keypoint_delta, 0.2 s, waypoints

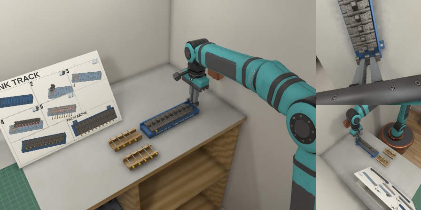R 147 758 959, 0 100 0, -58 0 81, 11. Camera 824, 0 64 77, 100 0 0

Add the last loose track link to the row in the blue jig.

R501502500493500510506500492
